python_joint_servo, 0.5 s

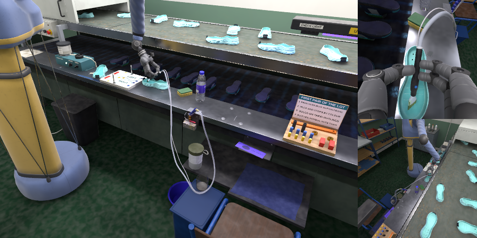R joints 24 86 -73 99 -71 -40 -41, 258 -872 839, -31 -55 -78, -88 47 2, 6, tips 0 -16 158, 15 13 159, -15 12 160. Torso joints 914. Base. Camera -1419 -1101 1562, 83 3 -55, 4 -100 1
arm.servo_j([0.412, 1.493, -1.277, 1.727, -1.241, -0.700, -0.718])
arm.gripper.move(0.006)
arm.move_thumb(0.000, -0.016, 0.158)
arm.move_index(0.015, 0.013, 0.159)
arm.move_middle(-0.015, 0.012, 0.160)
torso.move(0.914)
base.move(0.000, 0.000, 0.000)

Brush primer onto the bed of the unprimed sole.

arm.servo_j([0.393, 1.518, -1.284, 1.692, -1.172, -0.678, -0.792])
arm.gripper.move(0.000)
arm.move_thumb(0.000, 0.002, 0.146)
arm.move_index(0.015, -0.003, 0.149)
arm.move_middle(-0.015, 0.000, 0.154)
